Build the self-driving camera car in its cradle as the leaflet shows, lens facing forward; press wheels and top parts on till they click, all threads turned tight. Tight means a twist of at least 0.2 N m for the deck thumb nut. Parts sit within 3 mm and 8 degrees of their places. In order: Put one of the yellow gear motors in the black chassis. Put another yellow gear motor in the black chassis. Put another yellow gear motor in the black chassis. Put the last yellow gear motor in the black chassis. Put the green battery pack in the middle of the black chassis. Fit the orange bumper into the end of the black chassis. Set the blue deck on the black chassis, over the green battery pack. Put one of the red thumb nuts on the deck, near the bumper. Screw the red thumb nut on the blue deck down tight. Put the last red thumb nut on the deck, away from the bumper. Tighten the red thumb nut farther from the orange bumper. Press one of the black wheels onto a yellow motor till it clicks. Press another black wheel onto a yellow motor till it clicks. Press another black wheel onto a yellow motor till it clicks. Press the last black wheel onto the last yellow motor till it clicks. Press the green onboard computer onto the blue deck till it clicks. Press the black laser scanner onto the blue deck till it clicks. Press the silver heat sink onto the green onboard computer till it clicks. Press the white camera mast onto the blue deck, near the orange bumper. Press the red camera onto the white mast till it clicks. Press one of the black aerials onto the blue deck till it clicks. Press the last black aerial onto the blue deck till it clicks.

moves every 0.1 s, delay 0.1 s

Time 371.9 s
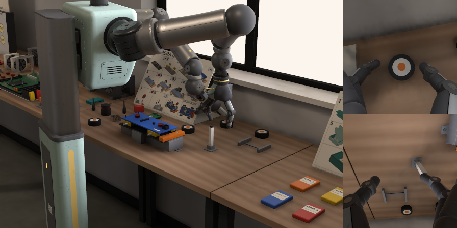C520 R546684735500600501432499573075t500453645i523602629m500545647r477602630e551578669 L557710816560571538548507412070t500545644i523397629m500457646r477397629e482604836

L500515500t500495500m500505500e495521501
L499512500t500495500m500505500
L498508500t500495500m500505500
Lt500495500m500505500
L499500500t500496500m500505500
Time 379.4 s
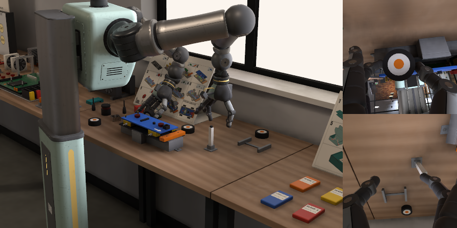C520 R546684736500600501432499573075t500453645i523602629m500545647r477602630e551579669 L475704808452570446562484424055t500536644i523423647m500463646r477423647e452607862

L499480499t500510501i500480487m500493500r500480487
L499487499i500484488m500497500r500484488
Li500490492r500490492
hold
Li500495496r500495496
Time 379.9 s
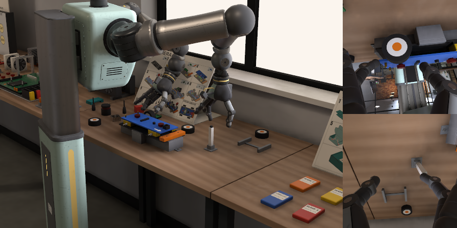C520 R546684736500600501432499573075t500453645i523602629m500545647r477602630e551579669 L475697808452570446562484423075t500547645i523405636m500455646r477405636e450603863

R500500501 L498498501500500499500t500501500i500490491m500499500r500490491
R507503508503499497500 L496490507503500497500i500491492r500491492
R516506518507499495500 L493482517507500493500i500496496r500496496e480477511
R524510526510498493500 L488479529513500488500i500496496r500496496e466465513
R529512532512498490500 L483481540518500485500e453467515
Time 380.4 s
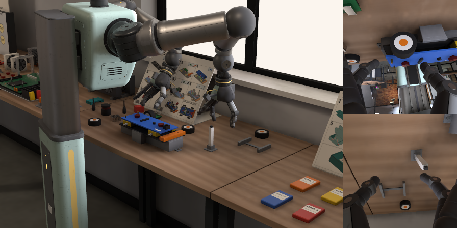C520 R551686741504600507431498572075t500453645i523602629m500545647r477602630e552580670 L474692814458577452561485422076t500547645i523401632m500454647r477401632e445598866

R530513533513498490500 L481485544519500483500i500496496r500496496
R531513534514498490500 L481487546520500482500
R532513534514498489500e503518504 L481489546520500483500
R532513533514498489500e503518507 L482489544520500484500
R532513533513498489500 L485491535517500487500i500496496r500496496
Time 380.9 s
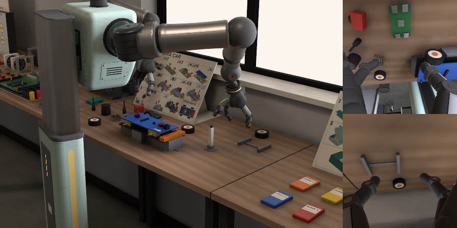C520 R568693761521593531427494568075t500453645i523602629m500545647r477602630e554589672 L465685839487598484558495419076t500548645i523402633m500454646r477402633e413587872

R532515534513498489500 L489493526513500490500
R531514533513498489500 L494496513507500495500
R530514531513498490500e501523512 L498498504i500496496r500496496
R528515528512498491500
R524515524510499491500
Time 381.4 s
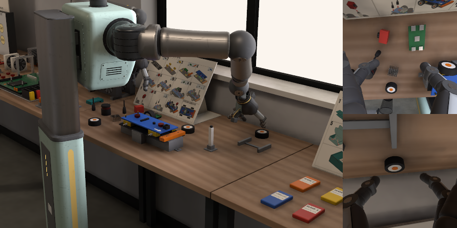C520 R586701780536578552424493564075t500453645i523602629m500545647r477602630e555600678 L461683849500600500558500418076t500548645i523402633m500454646r477402633e395590871

R515516515507500494500 L499500498
R506515507504500497500 Li500496496r500496496
R501510502
R500503500501499499500 Lr500494494
hold
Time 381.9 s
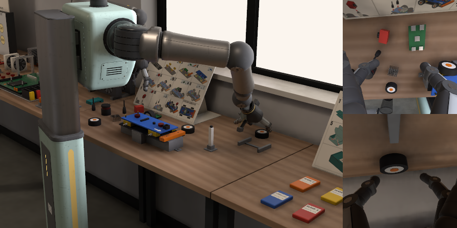C520 R591709786541571558423493563075t500453645i523602629m500545647r477602630e554610683 L461683849500600500558500418076t500548645i523402633m500454646r477402633e396590871

Li500496496
Lr500496496
hold
R500499498
Li500496496
R500499498
Lr500496496
hold
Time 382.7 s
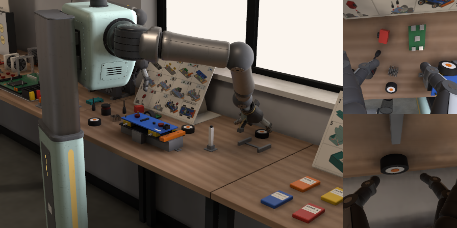C520 R592709786540571558422493562075t500453645i523602629m500545647r477602630e554610683 L461683849500600500558500418076t500548645i523403634m500454646r477402633e396590871

Li500496497
R502502499 Lr500496496
R506510500
R507515500501500499500 Li500496496
R504516500 Lr500496496
R501511499 Li500496497
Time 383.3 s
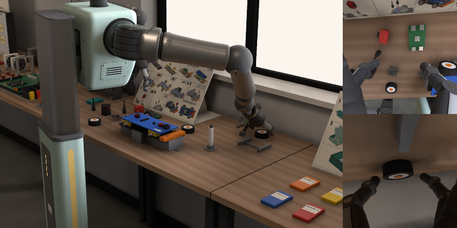C520 R594714786541570559422493562075t500453645i523602629m500545647r477602630e553613684 L461683849500600500558500418076t500548645i523400632m500454646r477402633e396590871

R499505499 Li500498498
R499500499 Li500497497r500494494
Re500498504
Lr500496496
Lr500496496
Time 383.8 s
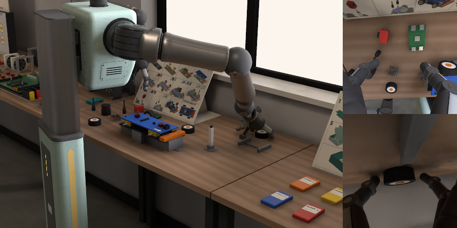C520 R594716786541570559422493562075t500452645i523602629m500545647r477602630e553615686 L461683849500600500558500418076t500548645i523398629m500454646r477401632e396590871

hold
Lr500496496
Rt500502500m500499500
Rt500505500m500495500
hold
Rm500495500 Lr500496496
Rt500504500m500495500
Rt500504500m500495500
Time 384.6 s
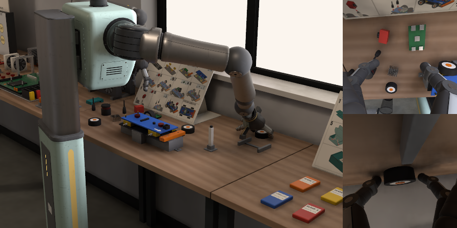C520 R594716786541570559422493562067t500456645i523602629m500541647r477602630e553615686 L461683849500600500558500418076t500548645i523397629m500454646r477402633e396590871

Rt500504500m500495500 Lr500494494
Rt500505500m500495500
Rt500505500m500495500 Lr500496496
Rt500505500m500495500 Lr500496496
Rt500505500m500494500
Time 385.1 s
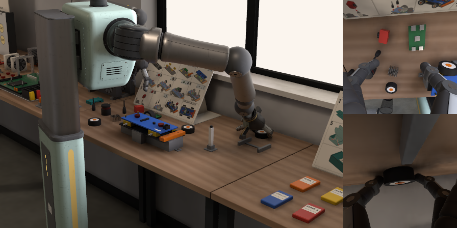C520 R594716786541570559422493562055t500461645i523602629m500534647r477602630e553615686 L461683849500600500558500418076t500548645i523397629m500454646r477401632e396590871

Rt500507499m500490498 Lr500496496
Rt500520495i500496503m500470490r500497502
Rt500532489i500494505m500454478r500494505
Rt500535487i500494505m500451474r500494505
Rt500536487i500494505m500450474r500494505 Lr500496496
Ri500494505r500494505
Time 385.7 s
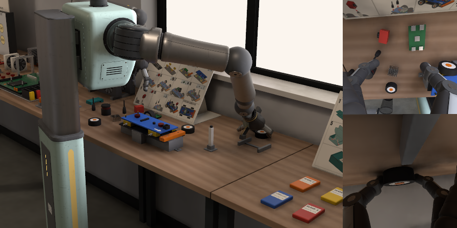C520 R594716786541570559422493562049t500464644i523597634m500531646r477597634e553615686 L461683849500600500558500418076t500548645i523397629m500454646r477402633e396590871

Ri500493505r500493505
Ri500494504
R499497498 Lr500494494
R494489497498500501500i500496502r500497502
R487480496496500504500i500496502r500497502 Lr500496496
